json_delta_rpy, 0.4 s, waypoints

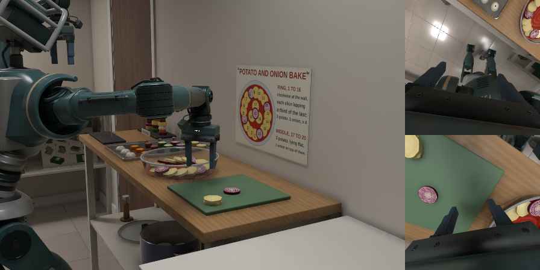R 407 -403 81, 0 0 -100, -37 93 0, 66. L 251 141 389, 0 0 -100, 0 -100 0, 110. Base. Camera -504 -1318 420, 70 69 -19, 70 -71 0

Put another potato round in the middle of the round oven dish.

{"right": {"position": {"x": -87.8, "y": -134.0, "z": -14.2}, "rotation": {"roll": 0.2, "pitch": -0.2, "yaw": 19.3}}, "left": {"position": {"x": 0.3, "y": 0.4, "z": -0.3}}, "base": {"forward": -0.1, "left": -0.1, "turn_left": 0.0}}
